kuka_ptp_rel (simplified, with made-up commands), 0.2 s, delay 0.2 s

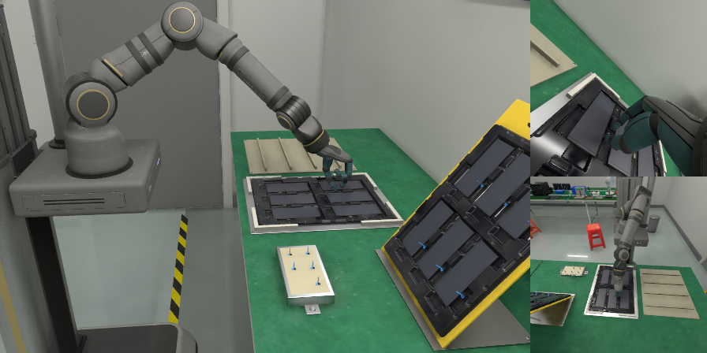R joints -22 50 -33 90 78 15 -56, 627 -18 24, 5 0 -100, 99 -13 5, 4, tips 13 27 105, 13 51 105, 5 37 62. Torso joints 523. Base. Camera 347 -988 497, 9 90 -42, 100 -10 1

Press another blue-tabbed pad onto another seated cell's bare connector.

PTP_REL {A1 0.34, A2 -1.94, A3 -1.09, A4 1.13, A5 -1.25, A6 1.33, A7 -0.12}
